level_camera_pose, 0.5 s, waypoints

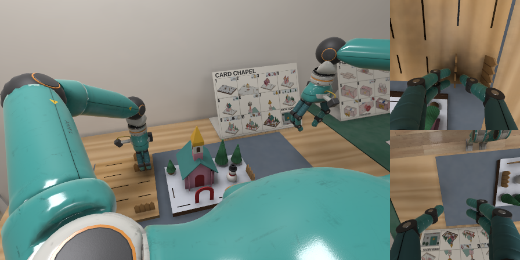R 362 407 598, 0 100 0, -98 0 -20, 42, tips 0 -30 145, 12 29 147, -12 29 147. L -197 558 580, 0 100 -1, -24 1 97, 16, tips 0 17 146, 12 -16 147, -12 -16 146. Base. Camera 1429, -1 58 82, 100 3 0
R590602399500600500402500480042t500500500i500500500m500500500 L451640395500600499476501597016t500500500i500500500m500500500 B500500500

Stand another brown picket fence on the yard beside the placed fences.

L451640395500600499476501597006t500495500i500505500m500504500
